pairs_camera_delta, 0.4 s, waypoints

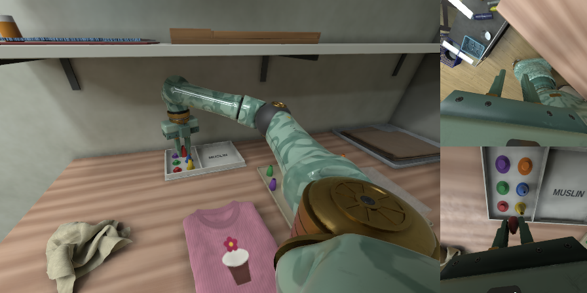R -129 19 614, 0 86 51, 84 -28 47, 21. L -330 315 39, 0 85 52, 77 -33 55, 34. Base. Head -60 31. Camera 424, 0 -86 -52

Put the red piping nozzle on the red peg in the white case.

R: position x=-32 y=+0 z=-1 rotation rx=+0.4 ry=-0.2 rz=+0.2 grip=-8 | L: position x=+0 y=+0 z=+0 rotation rx=+0.0 ry=+0.0 rz=+0.0 | base forward=+0 left=+0 turn_left=+0.0
